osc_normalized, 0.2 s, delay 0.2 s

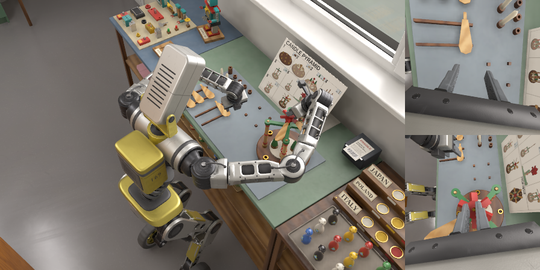R 535 -209 285, 2 58 -82, 100 -4 0, 13. L 488 74 129, 26 28 -92, 91 -40 14, 52. Base. Camera -423 -808 1508, 39 49 -78, 75 -66 -4

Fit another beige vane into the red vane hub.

[0.000, 0.000, 0.000, 0.000, 0.000, 0.000, 0.75, 0.034, 0.199, -0.144, 0.061, 0.057, 0.130, 0.06, 0.000, 0.000, 0.000]
